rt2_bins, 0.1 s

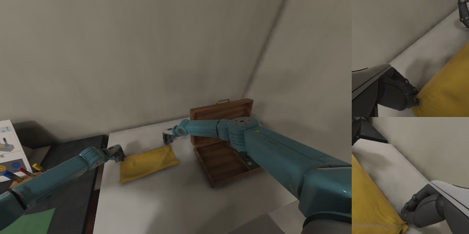R 601 -116 821, -7 17 -98, 93 36 0, 0, tips 17 42 124, 24 50 125, 7 48 126. L 570 156 821, -3 -17 -99, -99 15 0, 0, tips 14 -40 125, 24 -48 125, 7 -48 126. Base. Camera 128 -26 1440, 73 -23 -64, -31 -95 0

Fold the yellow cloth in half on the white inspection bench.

0 128 128 128 128 128 128 255 128 128 128 128 128 128 128 128 128 128 128 128 128 128 128 255 128 128 128 128 128 128 128 128 128 128 128 128
